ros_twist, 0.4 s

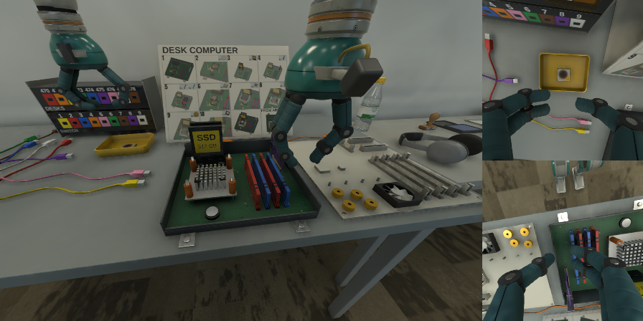R 400 -142 104, 1 0 -100, 11 99 0, 23, tips 0 -21 146, 12 20 147, -12 20 147. L 648 263 126, 9 1 -100, 6 -100 -1, 33, tips 0 26 130, 12 -24 131, -12 -25 131. Base. Head -8 33. Camera 196 -13 234, 83 -12 -54, -14 -99 0

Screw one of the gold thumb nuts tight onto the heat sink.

right_twist: {linear: {x: -0.014, y: -0.230, z: -0.023}, angular: {x: 0.00, y: 0.01, z: 0.21}}
right_gripper: {position: 0.023}
right_thumb: {thumb_x: 0.000, thumb_y: 0.000, thumb_z: 0.000}
right_index: {index_x: 0.000, index_y: 0.000, index_z: 0.000}
right_middle: {middle_x: 0.000, middle_y: 0.000, middle_z: 0.000}
left_twist: {linear: {x: 0.000, y: 0.000, z: 0.000}, angular: {x: 0.00, y: 0.00, z: 0.00}}
left_gripper: {position: 0.033}
left_thumb: {thumb_x: 0.000, thumb_y: 0.000, thumb_z: 0.000}
left_index: {index_x: 0.000, index_y: 0.000, index_z: 0.000}
left_middle: {middle_x: 0.000, middle_y: 0.000, middle_z: 0.000}
cmd_vel: {linear: {x: 0.000, y: 0.000}, angular: {z: 0.000}}
head: {pan: 0.00, tilt: 0.00}
